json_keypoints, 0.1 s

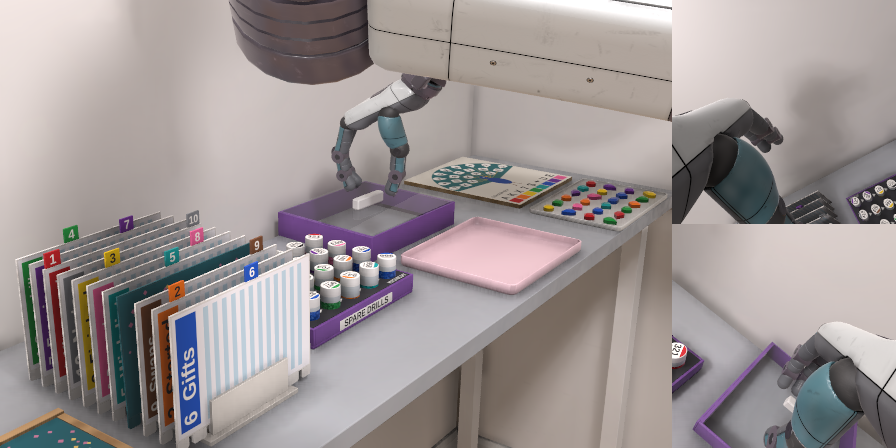R 908 -304 904, -1 1 -100, 99 11 -1, 49, tips 22 23 154, 30 92 155, 6 93 154. L 831 65 1326, 0 0 -100, -100 0 0, 119, tips 22 14 152, 30 -130 154, 6 -130 154. Camera 145 890 1325, 54 -78 -33, -82 -57 0
{"right": {"points": [908.7, -304.4, 1024.3, 873.4, -307.6, 904.5, 942.3, -299.9, 904.0], "thumb": [21.5, 23.2, 153.6], "index": [29.9, 92.3, 154.8], "middle": [5.9, 93.5, 154.4]}, "left": {"points": [830.8, 65.4, 1446.1, 761.5, 65.4, 1326.0, 900.5, 65.4, 1326.2], "thumb": [21.5, 13.5, 151.9], "index": [29.9, -129.6, 153.6], "middle": [5.8, -130.2, 154.5]}}

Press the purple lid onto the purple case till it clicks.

{"right": {"points": [938.7, -343.1, 1018.3, 906.0, -341.5, 898.1, 972.3, -344.7, 898.4], "thumb": [21.5, 23.2, 152.6], "index": [29.9, 89.4, 154.8], "middle": [5.9, 91.5, 154.4]}, "left": {"points": [831.3, 65.8, 1445.2, 761.8, 65.8, 1325.2, 900.8, 65.8, 1325.2]}}
